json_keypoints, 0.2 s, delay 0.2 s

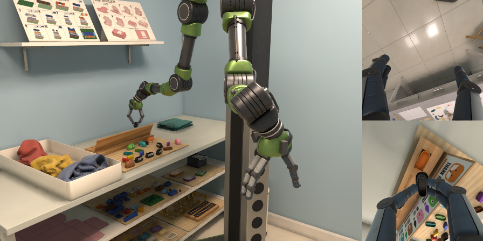R 302 -672 130, 3 -3 -100, -91 40 -4, 15, tips 0 -18 145, 12 15 146, -12 15 147. L 254 740 271, 0 0 -100, -100 0 0, 126, tips 0 75 145, 12 -74 147, -12 -74 147. Base. Camera 732 1392 632, -33 -92 -23, -94 34 -1
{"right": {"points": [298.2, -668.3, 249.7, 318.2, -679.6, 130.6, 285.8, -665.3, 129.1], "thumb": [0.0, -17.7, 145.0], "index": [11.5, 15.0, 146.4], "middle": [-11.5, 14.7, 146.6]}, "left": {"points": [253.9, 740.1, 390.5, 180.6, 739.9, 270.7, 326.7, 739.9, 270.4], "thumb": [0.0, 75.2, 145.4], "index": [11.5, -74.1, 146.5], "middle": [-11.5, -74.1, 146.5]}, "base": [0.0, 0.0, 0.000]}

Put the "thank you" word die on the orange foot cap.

{"right": {"points": [283.8, -705.9, 221.2, 293.3, -721.2, 102.1, 282.0, -704.1, 100.8], "thumb": [0.0, -7.6, 141.5], "index": [11.5, 7.0, 143.6], "middle": [-11.5, 5.8, 143.6]}, "left": {"points": [253.6, 740.3, 390.7, 180.3, 739.9, 270.9, 326.4, 739.9, 270.5]}, "base": [0.0, 0.1, 0.000]}
